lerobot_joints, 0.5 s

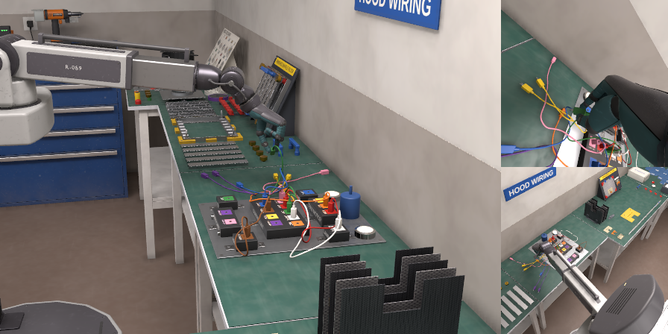R joints 11 84 151 0 -46 -10, 781 -125 138, 1 -11 -99, 100 -4 1, 0, tips 14 37 122, 17 60 122, 7 33 70, -8 28 64, -17 31 56. Torso joints 698. Base. Camera 452 -1829 678, 14 93 -33, 99 -15 0
{"j1.pos": 10.5, "j2.pos": 84.4, "j3.pos": 151.3, "j4.pos": 0.3, "j5.pos": -46.4, "j6.pos": -10.4, "grip.pos": 0, "thumb_x.pos": 14.0, "thumb_y.pos": 36.8, "thumb_z.pos": 122.1, "index_x.pos": 16.5, "index_y.pos": 59.5, "index_z.pos": 121.8, "middle_x.pos": 7.0, "middle_y.pos": 32.7, "middle_z.pos": 69.8, "ring_x.pos": -7.7, "ring_y.pos": 28.4, "ring_z.pos": 63.8, "little_x.pos": -17.1, "little_y.pos": 31.3, "little_z.pos": 56.4, "t1.pos": 698.2, "forward.pos": 0.0, "left.pos": 0.0, "turn_left.pos": 0.0}

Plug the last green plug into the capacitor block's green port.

{"j1.pos": 14.2, "j2.pos": 83.1, "j3.pos": 90.5, "j4.pos": 9.2, "j5.pos": -41.5, "j6.pos": -47.0, "grip.pos": 0, "thumb_x.pos": 16.1, "thumb_y.pos": 50.5, "thumb_z.pos": 116.9, "index_x.pos": 17.5, "index_y.pos": 49.5, "index_z.pos": 118.8, "middle_x.pos": 7.0, "middle_y.pos": 32.7, "middle_z.pos": 69.9, "ring_x.pos": -7.9, "ring_y.pos": 28.4, "ring_z.pos": 62.9, "little_x.pos": -16.6, "little_y.pos": 31.0, "little_z.pos": 57.4, "t1.pos": 698.2, "forward.pos": -0.1, "left.pos": 0.0, "turn_left.pos": 0.0}
